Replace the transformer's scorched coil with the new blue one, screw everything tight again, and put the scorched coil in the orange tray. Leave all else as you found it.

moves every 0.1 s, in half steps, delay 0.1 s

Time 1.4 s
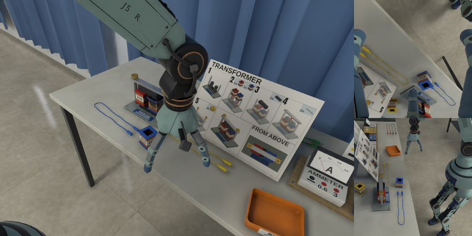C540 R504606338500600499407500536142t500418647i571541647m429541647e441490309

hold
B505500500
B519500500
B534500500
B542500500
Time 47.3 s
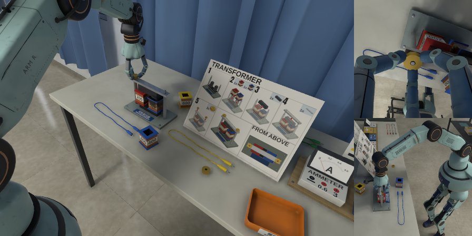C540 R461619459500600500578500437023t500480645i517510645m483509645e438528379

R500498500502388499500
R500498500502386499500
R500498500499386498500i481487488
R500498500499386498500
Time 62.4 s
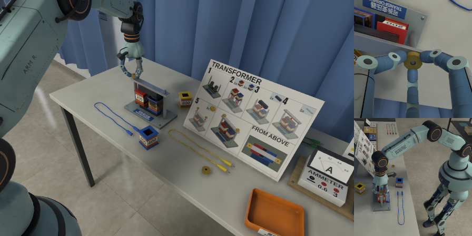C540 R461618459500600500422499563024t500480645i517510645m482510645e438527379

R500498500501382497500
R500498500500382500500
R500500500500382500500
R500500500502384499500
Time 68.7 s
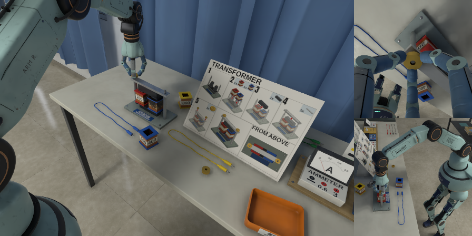C540 R461618459500600500595500470024t500480645i517511646m483509646e438527379

R498498501500382500500
R498498501502382499500
R500498500502382499500
R499498498500382500500
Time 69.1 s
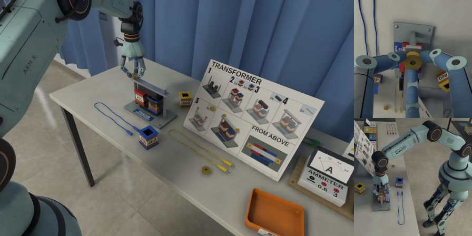C540 R461618459500600500583500555024t500480645i517511646m483509646e438527379

R499498498500382500500
R500498500500382500500
R499498498502382499500i484486490
R499498498502382499500
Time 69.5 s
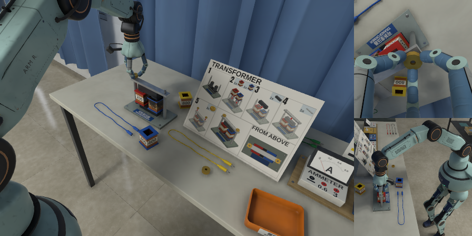C540 R461618459500600500511500599024t500480645i517511646m483509646e438527379

R499498498499382498500
R499498498499382498500
R499498498500382500500
R499498498502384499500
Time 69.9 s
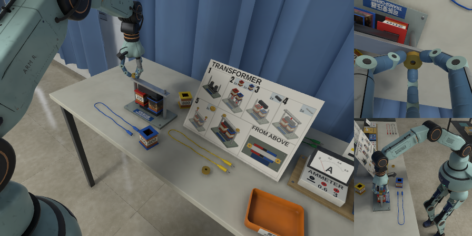C540 R461618459500600500429500571023t500480645i517510646m483509646e438527379

R499498498502382499500
R499498498499384498500
R500498500499382498500
R502498499502382499500
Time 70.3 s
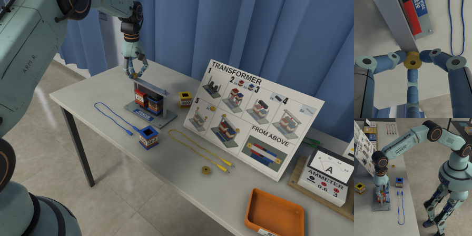C540 R460618459500600500402500480023t500480645i517510646m483509645e438527379

R502498499502388499500
R502498499500404500500
R500498500500428500500
R500500500502460499500
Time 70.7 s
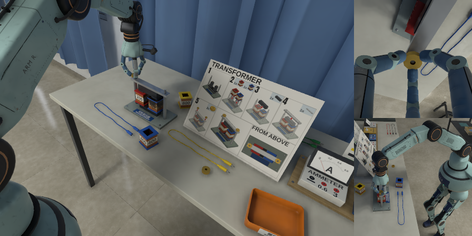C540 R460618459500600500439500421023t500480645i517510646m483509646e438527379

hold
R500498500500498500500t500509496i490490494m512495494
hold
hold
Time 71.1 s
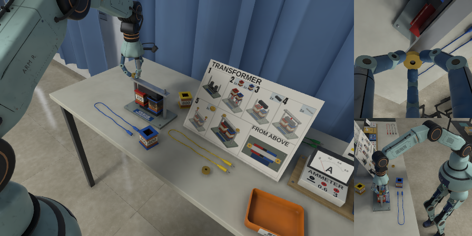C540 R460618459500600500454500411024t500479645i518510646m483509646e438527379

R502500499500508500500t500507498i492492496m509496496
R502500499500518500500t500502499i497497499m503499499
R500500500500546500500t500499500i501501500m499500500
R501500502500576500500t500497500i502502500m497501500
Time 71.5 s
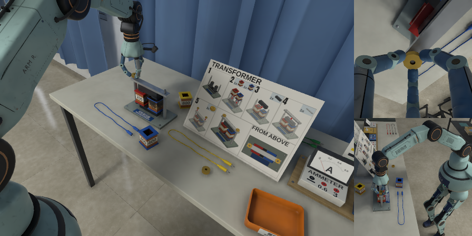C540 R460618459500600500448500414025t500479646i519509646m483510646e438527379

R502500499498600501500t500496500i504503500m496502500
R500500500498612501500t500493500i506505500m493504500
R500500500500618500500t500495500i505504500
R500500500500620500500
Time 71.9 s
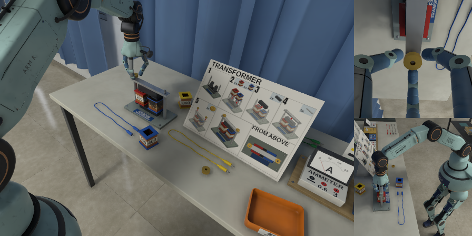C540 R461618459500600500405500467035t500474646i523512646m479512646e438527379

R500500500501618502500
R500500500499616503500
R500500500498620501500
R500500500498620501500
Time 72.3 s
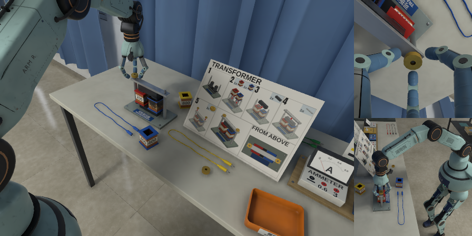C540 R461618459500600500415500553043t500471646i526515646m475515646e438527379

R500500500500618500500
R500500500500618500500
R500500500501618502500
R500500500501620502500
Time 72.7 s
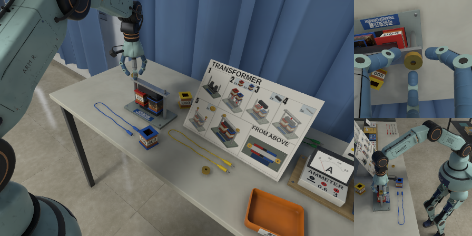C540 R461618459500600500488500599043t500471646i526515646m474515646e438527379

R500500500498620501500
R500500500498620501500
R500500500500618500500t500500501
R500500500500618500500
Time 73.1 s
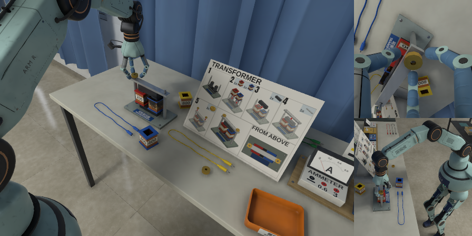C540 R461618459500600500570500571043t500471646i526515646m474515646e438527379

R500500500501618502500
R500500500501618502500
R500500500500616500500
R500500500498618501500
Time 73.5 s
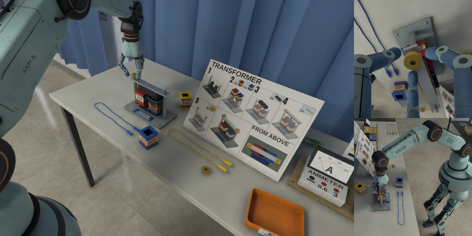C540 R461618459500600500599500490043t500471647i526515646m474515646e438527379

R500500500498620501500
R500500500500616500500
R500500500500598500500
R500498500500572500500
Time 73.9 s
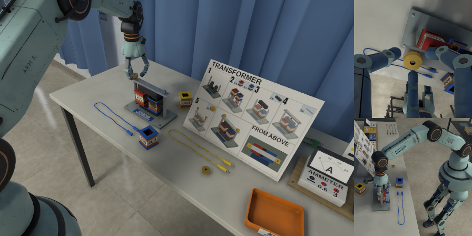C540 R461618459500600500555500417043t500471647i526515646m474515646e438527379

R500500500500540500500
hold
hold
hold
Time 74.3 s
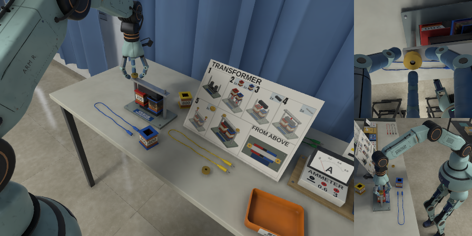C540 R461618459500600500524500403043t500471647i526515646m474515646e438527379

R500500500500496500500t500511500i490494501m509495501
R500500500500492500500
R500500500500484500500t500506500i494497500m509495500
R500500500500474500500t500502499i498499499m503498499
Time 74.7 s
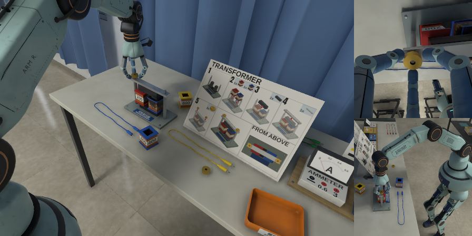C540 R461618459500600500527500404029t500478647i520511647m480512647e438527379

R500500500500450500500t500508496i492495495m507496496
R500500500500424500500t500512495i486491493m512494494
R500500500500402500500t500514494i484489491m515493492
R500498500502390499500t500515494i483488491m517492491
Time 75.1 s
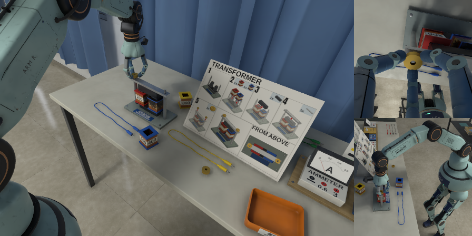C540 R461618459500600500560500420024t500480646i517511646m482509646e438527379

R500498500502384499500t500516493i482487490m519491490
R500498500500384500500t500516492i481486489m520491489
R500498500500384500500
R500498500502382499500
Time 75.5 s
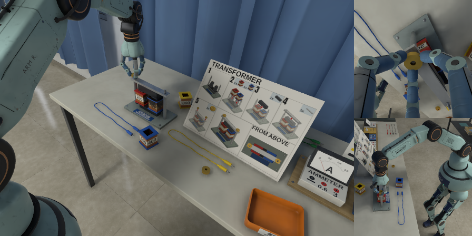C540 R460618459500600500600500503023t500481646i517511646m482510646e438527379

R500498500502382499500
R500498500500382500500
R500498500500382500500
R500498500502384499500
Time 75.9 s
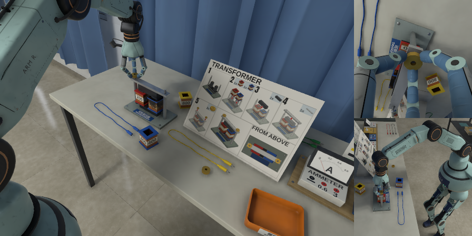C540 R460618459500600500561500579023t500481646i517511646m482510646e438527379

R500498500502384499500i482485488
R500498500501382497500
R500498500499382498500
R500498500500382500500
